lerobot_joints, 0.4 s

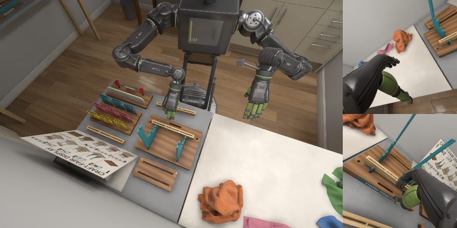R joints 78 33 -94 119 31 -90 96, 478 -90 103, 12 -2 -99, 98 -13 12, 29, tips 14 25 124, 24 69 125, 6 69 125, -10 40 66, -21 39 59. L joints 52 56 -31 129 57 -102 50, 435 250 235, 0 0 -100, -100 0 0, 96, tips 15 12 123, 21 -106 124, 4 -106 125, -13 -107 122, -28 -104 102. Torso joints 416. Base. Camera 870 13 876, -45 -13 -88, -21 98 -3
{"right_j1.pos": 77.7, "right_j2.pos": 33.4, "right_j3.pos": -94.4, "right_j4.pos": 118.8, "right_j5.pos": 31.5, "right_j6.pos": -89.6, "right_j7.pos": 96.2, "right_grip.pos": 31, "right_thumb_x.pos": 14.5, "right_thumb_y.pos": 24.7, "right_thumb_z.pos": 124.4, "right_index_x.pos": 23.6, "right_index_y.pos": 69.4, "right_index_z.pos": 125.5, "right_middle_x.pos": 6.2, "right_middle_y.pos": 68.9, "right_middle_z.pos": 125.0, "right_ring_x.pos": -9.7, "right_ring_y.pos": 40.0, "right_ring_z.pos": 66.2, "right_little_x.pos": -21.0, "right_little_y.pos": 39.4, "right_little_z.pos": 59.3, "left_j1.pos": 52.4, "left_j2.pos": 55.8, "left_j3.pos": -31.3, "left_j4.pos": 129.5, "left_j5.pos": 56.8, "left_j6.pos": -101.5, "left_j7.pos": 50.1, "left_grip.pos": 100, "left_thumb_x.pos": 15.0, "left_thumb_y.pos": 12.0, "left_thumb_z.pos": 123.1, "left_index_x.pos": 21.1, "left_index_y.pos": -105.6, "left_index_z.pos": 124.2, "left_middle_x.pos": 4.0, "left_middle_y.pos": -106.2, "left_middle_z.pos": 125.3, "left_ring_x.pos": -12.6, "left_ring_y.pos": -106.9, "left_ring_z.pos": 121.5, "left_little_x.pos": -28.2, "left_little_y.pos": -104.4, "left_little_z.pos": 102.2, "t1.pos": 415.7, "forward.pos": 0.0, "left.pos": 0.0, "turn_left.pos": 0.0}

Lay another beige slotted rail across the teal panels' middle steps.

{"right_j1.pos": 71.7, "right_j2.pos": 35.9, "right_j3.pos": -99.1, "right_j4.pos": 129.2, "right_j5.pos": 26.2, "right_j6.pos": -93.0, "right_j7.pos": 101.9, "right_grip.pos": 31, "right_thumb_x.pos": 14.5, "right_thumb_y.pos": 24.8, "right_thumb_z.pos": 124.4, "right_index_x.pos": 23.6, "right_index_y.pos": 69.5, "right_index_z.pos": 125.4, "right_middle_x.pos": 6.3, "right_middle_y.pos": 68.9, "right_middle_z.pos": 125.0, "right_ring_x.pos": -9.8, "right_ring_y.pos": 39.9, "right_ring_z.pos": 65.7, "right_little_x.pos": -20.7, "right_little_y.pos": 39.4, "right_little_z.pos": 59.3, "left_j1.pos": 52.4, "left_j2.pos": 55.8, "left_j3.pos": -31.3, "left_j4.pos": 129.4, "left_j5.pos": 56.7, "left_j6.pos": -101.5, "left_j7.pos": 50.0, "left_grip.pos": 100, "left_thumb_x.pos": 15.0, "left_thumb_y.pos": 12.0, "left_thumb_z.pos": 123.1, "left_index_x.pos": 21.1, "left_index_y.pos": -105.6, "left_index_z.pos": 124.2, "left_middle_x.pos": 4.0, "left_middle_y.pos": -106.2, "left_middle_z.pos": 125.3, "left_ring_x.pos": -12.6, "left_ring_y.pos": -106.9, "left_ring_z.pos": 121.5, "left_little_x.pos": -28.2, "left_little_y.pos": -104.4, "left_little_z.pos": 102.2, "t1.pos": 416.0, "forward.pos": 0.1, "left.pos": 0.2, "turn_left.pos": 0.0}
